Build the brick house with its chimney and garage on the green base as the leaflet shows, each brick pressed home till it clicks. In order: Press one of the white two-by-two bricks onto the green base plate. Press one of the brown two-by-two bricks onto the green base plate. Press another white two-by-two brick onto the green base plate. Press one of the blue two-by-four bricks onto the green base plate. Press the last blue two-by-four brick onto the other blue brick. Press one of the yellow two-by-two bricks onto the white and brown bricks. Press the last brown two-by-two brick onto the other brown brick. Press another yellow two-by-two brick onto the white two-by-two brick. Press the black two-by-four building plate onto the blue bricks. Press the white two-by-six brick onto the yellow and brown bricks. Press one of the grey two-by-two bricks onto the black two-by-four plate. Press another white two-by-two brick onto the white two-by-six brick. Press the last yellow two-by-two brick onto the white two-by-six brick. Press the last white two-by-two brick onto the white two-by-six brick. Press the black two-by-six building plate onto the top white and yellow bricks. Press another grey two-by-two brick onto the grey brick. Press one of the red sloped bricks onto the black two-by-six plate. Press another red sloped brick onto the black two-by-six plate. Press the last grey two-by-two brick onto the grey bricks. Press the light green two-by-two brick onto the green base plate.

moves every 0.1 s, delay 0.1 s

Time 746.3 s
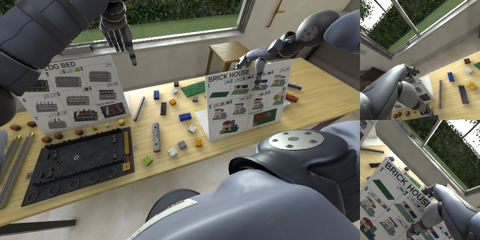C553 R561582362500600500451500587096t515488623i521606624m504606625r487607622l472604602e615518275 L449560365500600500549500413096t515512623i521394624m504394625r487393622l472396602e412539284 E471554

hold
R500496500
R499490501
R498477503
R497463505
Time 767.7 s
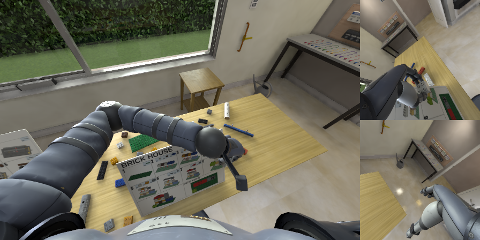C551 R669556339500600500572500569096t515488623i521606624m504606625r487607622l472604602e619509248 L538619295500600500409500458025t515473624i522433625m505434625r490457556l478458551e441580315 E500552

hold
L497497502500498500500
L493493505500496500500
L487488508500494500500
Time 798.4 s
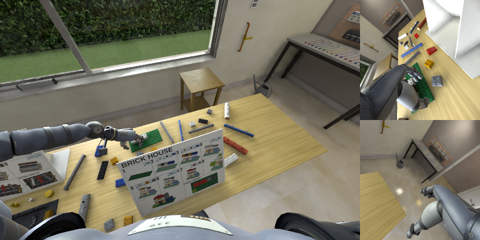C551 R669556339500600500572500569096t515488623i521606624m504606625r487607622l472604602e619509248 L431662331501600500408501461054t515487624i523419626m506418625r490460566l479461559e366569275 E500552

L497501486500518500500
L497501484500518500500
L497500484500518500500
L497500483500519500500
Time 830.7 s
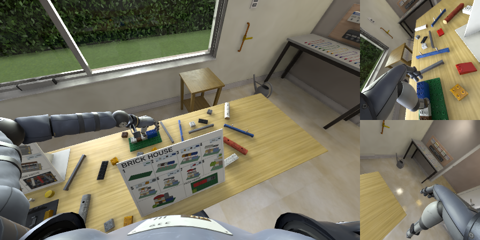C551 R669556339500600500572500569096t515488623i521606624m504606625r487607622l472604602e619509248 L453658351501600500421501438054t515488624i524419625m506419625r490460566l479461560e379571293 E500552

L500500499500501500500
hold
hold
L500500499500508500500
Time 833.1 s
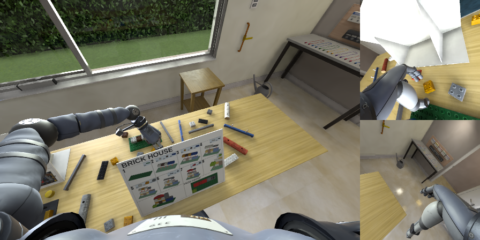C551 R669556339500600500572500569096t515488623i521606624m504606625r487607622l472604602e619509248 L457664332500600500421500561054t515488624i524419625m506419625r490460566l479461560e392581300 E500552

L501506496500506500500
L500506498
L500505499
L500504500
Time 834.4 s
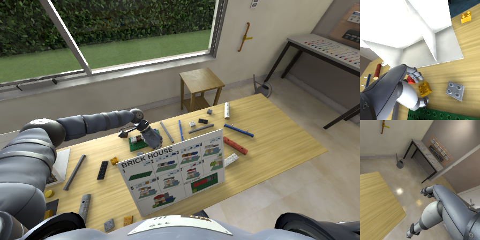C551 R669556339500600500572500569096t515488623i521606624m504606625r487607622l472604602e619509248 L458671330500600500426500567036t515479624i524429625m506428625r490460566l479461560e395585300 E500552

L500505500t500491500i500505500m500505500
Lt500501500i499501500m501500500
Lt502484495i498508497m500507496r500500499l500500499
Lt504467487i497517494m499516493r500500497l501500497
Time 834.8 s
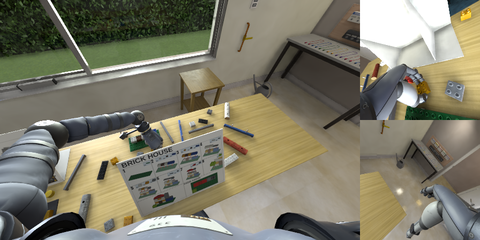C551 R669556339500600500572500569096t515488623i521606624m504606625r487607622l472604602e619509248 L458672330500600500426500567029t515476625i524432626m506432626r490460566l479461560e395586300 E500552

Lt506456479i497523491m499521490
Lr500500497l501499497
Lt505457479i497525491m499522490r500500497l501500497
Ll500500498
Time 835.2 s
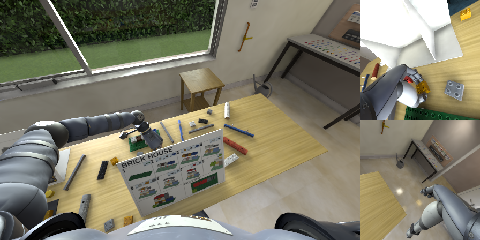C551 R669556339500600500572500569096t515488623i521606624m504606625r487607622l472604602e619509248 L458673330500600500426500567025t515473624i523433625m507433625r490460563l479461557e395586300 E500552

L500499500r500500497l500500498
L500495500
L500489500i498524491r500499497l500499498
L500480500500499500500t505459480m500521491l500499498
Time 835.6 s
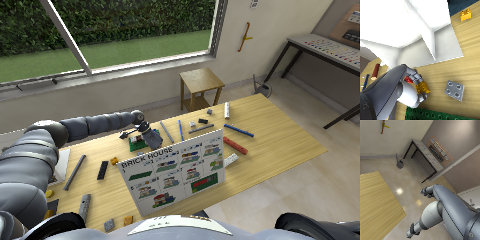C551 R669556339500600500572500569096t515488623i521606624m504606625r487607622l472604602e619509248 L458672329500600500426500567025t515474624i522433626m505434625r490460559l479460554e395585300 E500552

L499474501499497500500
L498476502500493500500t504460481i498523491m500520491r499499498l500499499e489484499
L496481503500487500500
L496488505500483500500t504462483i497522492r499499499l500499499
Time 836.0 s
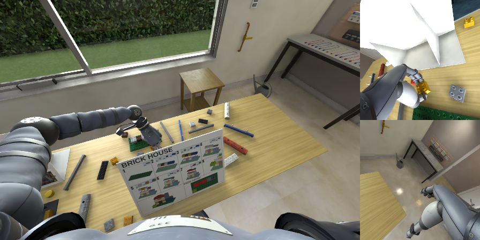C551 R669556339500600500572500569096t515488623i521606624m504606625r487607622l472604602e619509248 L458661330500600500421500561025t515474624i525434625m507433625r490459557l478459552e389578299 E500552

L495494506500482500500i496520492m498520491r500498499
L495497506500482500500t505463484i496519493m497519492
L495499506500481500500
L495500505500481500500
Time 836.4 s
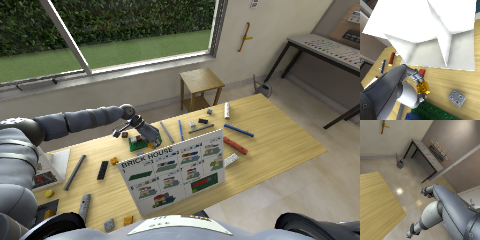C551 R669556339500600500572500569096t515488623i521606624m504606625r487607622l472604602e619509248 L456658333499600500407500537025t514474624i524434625m506433625r490457556l478458551e384577294 E500552

L495499505500482500500
L495499505500482500500t505462483i497520492e490494492
L495500505500482500500e491493493
L495499505501482500500
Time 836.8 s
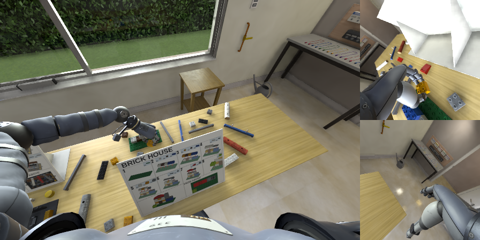C551 R669556339500600500572500569096t515488623i521606624m504606625r487607622l472604602e619509248 L454658335499600499401499513025t514474624i524434625m505434625r490457556l478458551e380576292 E500552

L495499505501482500500t506461482i497521492m500520491
L494499506500481500500t506460481i497522492
L495499505500481500500
L495499505500482500500
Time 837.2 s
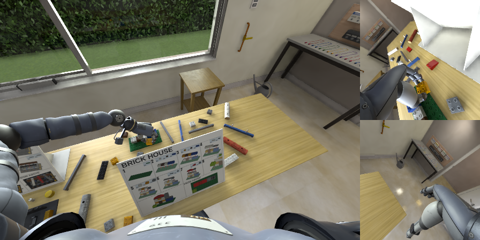C551 R669556339500600500572500569096t515488623i521606624m504606625r487607622l472604602e619509248 L451658338499600500402499480025t515474624i523434625m506434625r490457556l478458551e376573288 E500552

L495499506500482500500e496491498
L495499505500481500500e497489500
L495499505500481500500
L495499505500481500500
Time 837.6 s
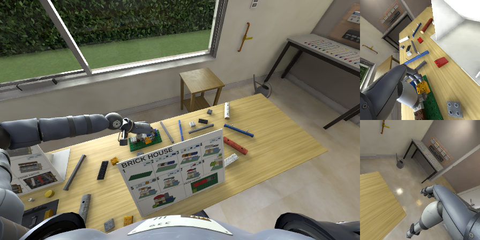C551 R669556339500600500572500569096t515488623i521606624m504606625r487607622l472604602e619509248 L449657340499600500411499454025t515474624i523434625m506433625r490457556l478458551e374569287 E500552

L496500505500483500500
L497500503500489500500
hold
hold
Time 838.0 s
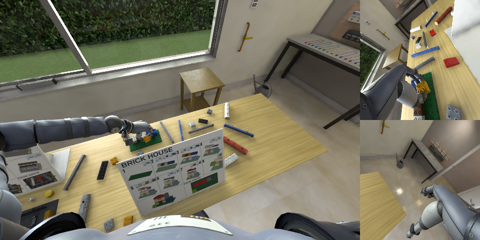C551 R669556339500600500572500569096t515488623i521606624m504606625r487607622l472604602e619509248 L448657342500600500422499438025t515474624i523434625m506433625r490457556l478458551e373569286 E500552

hold
hold
L498500502500492500500
L496500504500484500500
L495499506500481500500
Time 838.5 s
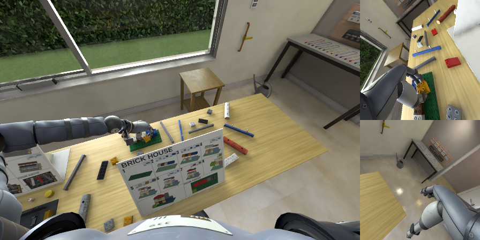C551 R669556339500600500572500569096t515488623i521606624m504606625r487607622l472604602e619509248 L447657342499600499425499434025t515474624i523434625m506433625r490457556l478458551e373570285 E500552

L495499506501482500500
L495499506501482500500
L495499505500481500500
L495499505500481500500
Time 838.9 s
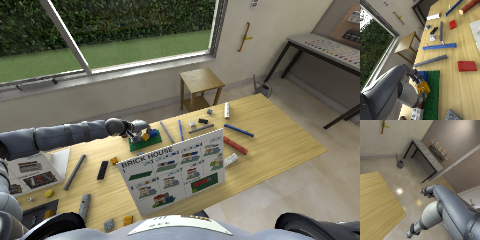C551 R669556339500600500572500569096t515488623i521606624m504606625r487607622l472604602e619509248 L445657345500600500446500416025t515474624i523434625m506433625r490457556l478458551e372576281 E500552

L495499505500481500500
L495499505500481500500
L496500506500482500500
L496500506500482500500e506506505
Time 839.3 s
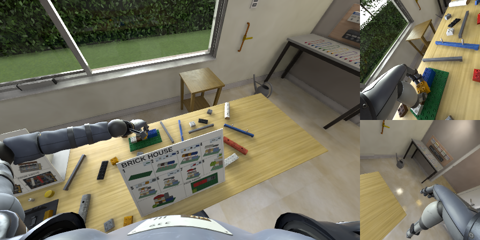C551 R669556339500600500572500569096t515488623i521606624m504606625r487607622l472604602e619509248 L443656347500600500473500404025t515474624i523434625m506433625r490457556l478458551e373580280 E500552

L495499506500482501500e507505506
L495499505500482501500e507506506
L495500504500481500500
L496500505500482500500
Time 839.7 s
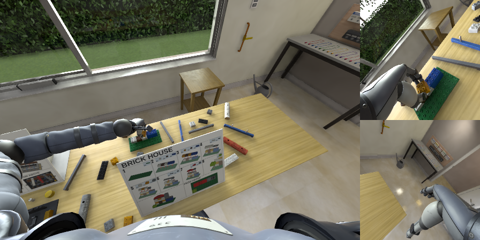C551 R669556339500600500572500569096t515488623i521606624m504606625r487607622l472604602e619509248 L441656349500600500501500400025t515474624i523434625m506433625r490457556l478458551e376583283 E500552

L496500505500484500500t505461482
L496500504500486500500
L497501503500488501500
L498502502500491501500
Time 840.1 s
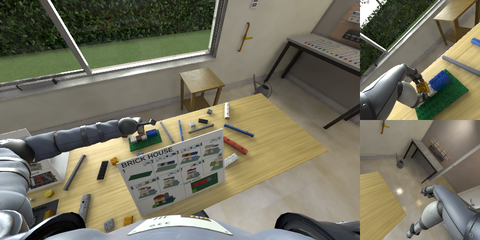C551 R669556339500600500572500569096t515488623i521606624m504606625r487607622l472604602e619509248 L439656351500600500526499403025t515474624i523434625m506434625r490457556l478458551e379586285 E500552

L499503502500494500500
L499504501
L499505500
L499504500
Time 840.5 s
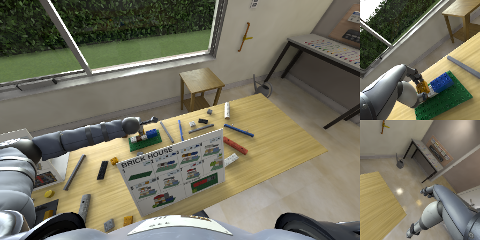C551 R669556339500600500572500569096t515488623i521606624m504606625r487607622l472604602e619509248 L438658352500600499535500406025t515474624i523434625m506434625r490457556l478458551e381588286 E500552

L500502500
hold
L500501500
hold
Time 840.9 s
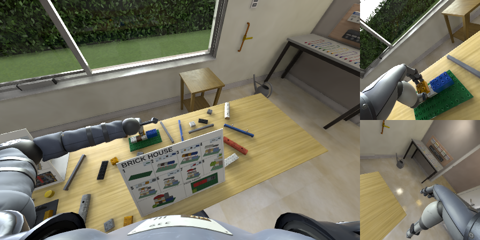C551 R669556339500600500572500569096t515488623i521606624m504606625r487607622l472604602e619509248 L438659352500600499535500406025t515474624i523434625m506434625r490457556l478458551e381589286 E500552

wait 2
L501501500
L502503501498499500500
L501507502496499499500
L500510504494500498500
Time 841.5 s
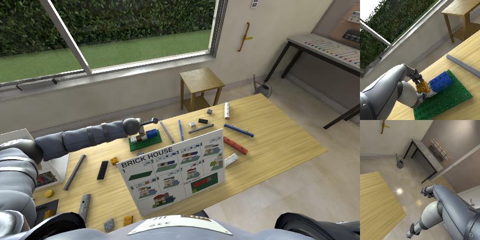C551 R669556339500600500572500569096t515488623i521606624m504606625r487607622l472604602e619509248 L439660353500600497536498407025t515474624i523434625m506434625r490457556l478458551e382589287 E500552

L499511503492500497500e505498506
L500509503492500497500
L500506502
L501503501
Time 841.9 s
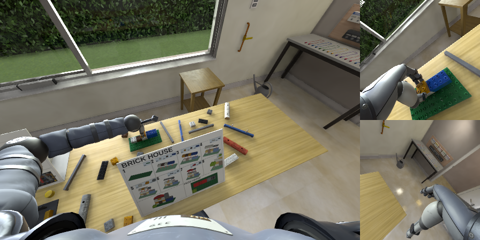C551 R669556339500600500572500569096t515488623i521606624m504606625r487607622l472604602e619509248 L439664353503599487535487407025t515474624i523434625m506434625r490457556l478458551e384589289 E500552

L502501499
L502501497501500500500
L502502495507500503500
L502503495513500505500
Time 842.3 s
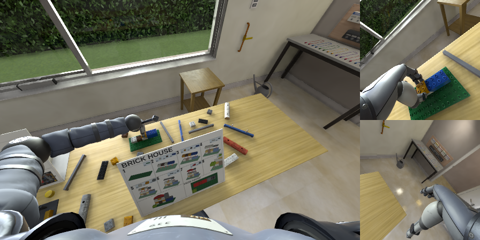C551 R669556339500600500572500569096t515488623i521606624m504606625r487607622l472604602e619509248 L439665353504599487535487407025t515474624i523434625m506434625r490457556l478458551e384590289 E500552

L501505496510500503500
L500508498
L500511499
L500512499
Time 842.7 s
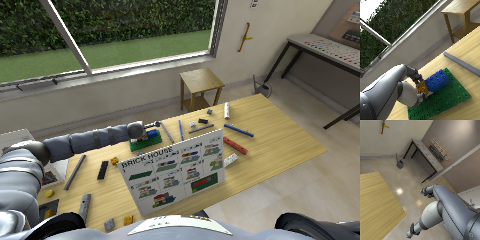C551 R669556339500600500572500569096t515488623i521606624m504606625r487607622l472604602e619509249 L440666353499600501535501406025t514474624i523434625m506434625r490457556l478458551e384592287 E500552

L500510499
hold
Lt506459481m500520491
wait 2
L500505499t502478493i499512497m499511496
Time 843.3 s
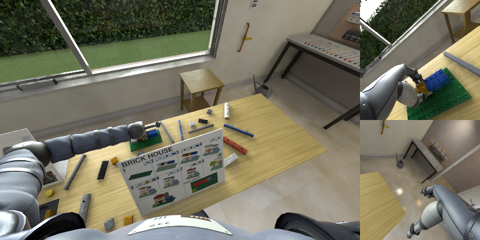C551 R669556339500600500572500569096t515488623i521606624m504606625r487607622l472604602e619509249 L440667353499600501536501407025t514474624i523434625m507434625r490457556l478458551e384593287 E500552

L500500499t499500500i499500500m499500500
L501499500t500502500i500499500m499499500
L500498500t500502500i500497500m500498500
L500495499501500500500t500502500i500496500m500497500
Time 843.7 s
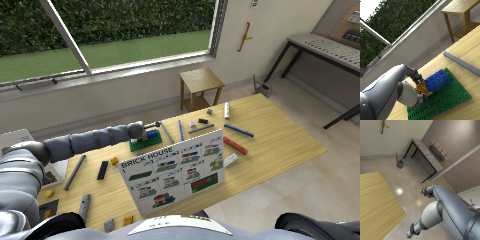C551 R669556339500600500572500569096t515488623i521606624m504606625r487607622l472604602e619509248 L440666352499600500536500407029t514477624i523433625m506433625r490457556l478458551e384593286 E500552

L499491500t500507500i500492500m500492500r500501502l500501501
L493487501501502500500t500512500i500488500m500487500r500504504l501503503e492489499
L484486503500504500500t501510500m500490500r500501505l501502505
L471492504500507500500t501505500r500501503
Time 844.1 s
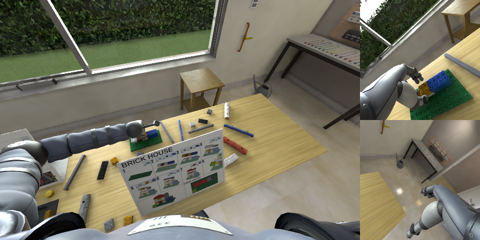C551 R669556339500600500572500569096t515488623i521606624m504606625r487607622l472604602e619509248 L439663353499600501535501406044t514483624i523424626m506424625r490458557l478460552e382590286 E500552

L461499505500510499500r500499505l500500502
L456505505499512499500l500500502
L456507506499512500500
L461507506500510500500r500500502l500500502e486486487
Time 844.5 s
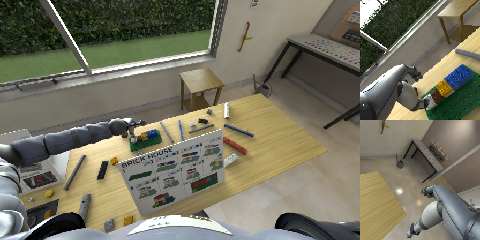C551 R669556339500600500572500569096t515488623i521606624m504606625r487607622l472604602e619509248 L421662355500600500519500402054t515488624i524419625m506419625r490459564l478461557e372582277 E500552

L469507505500508500500
L477507503500506500500r500501501l501500502
L485507501500504500500r500501501
L492507500
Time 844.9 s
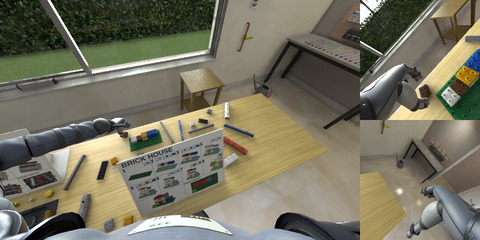C551 R669556339500600500572500569096t515488623i521606624m504606625r487607622l472604602e619509248 L408665357500600500507500400054t515488624i524419625m506419625r490459565l479461559e368579274 E500552

L498506500
L500504500
hold
hold
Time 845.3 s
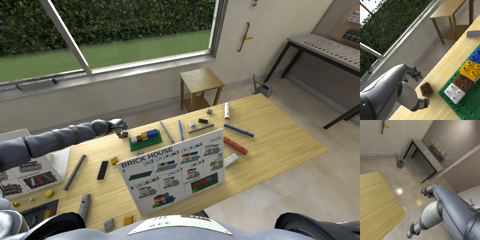C551 R669556339500600500572500569096t515488623i521606624m504606625r487607622l472604602e619509248 L407667357500600500507500400054t515488624i524419625m506419625r490460566l479461559e369579274 E500552

L500500500
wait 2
L500507501t500491500i500508500m500508500
L500512501t500488500i500512500m500512500
L500513501t500488500i500512500m500512500
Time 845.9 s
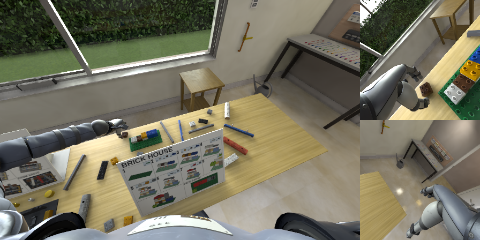C551 R669556339500600500572500569096t515488623i521606624m504606625r487607622l472604602e619509248 L407668357500600500507500400051t515487624i524420625m506421625r490460566l479461559e369580274 E500552

L500510501t500490500i500512500m500512500
L499506500t500491500i500505500m500505500
Lt500501500i500501500m500500499
Lt501483495i499508497m500507497r500500499l500500499
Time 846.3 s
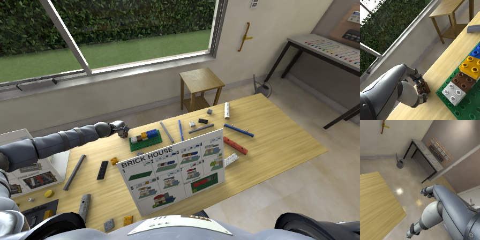C551 R669556339500600500572500569096t515488623i521606624m504606625r487607622l472604602e619509248 L407672358500600500507500400028t515476625i524433626m506433626r490460566l479461559e371582275 E500552

Lt503467487i498517494m499516493r500500497l500500497
L500501500t505456479i497523491m499521490
Lr500500497
Lt506457479i496524491m499523490r500500497l501499498
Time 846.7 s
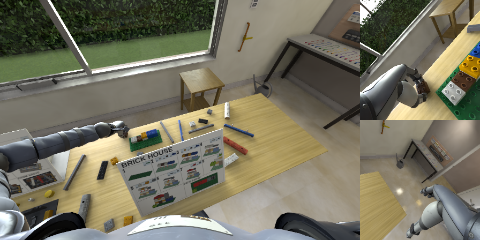C551 R669556339500600500572500569096t515488623i521606624m504606625r487607622l472604602e619509248 L407672357500600500507500400025t515474624i524434625m506433625r490460563l479461557e371583275 E500552

Ll501499498
L500500500r500500497l501499498
L500496500i498524491r500500497l500500498
L500491500
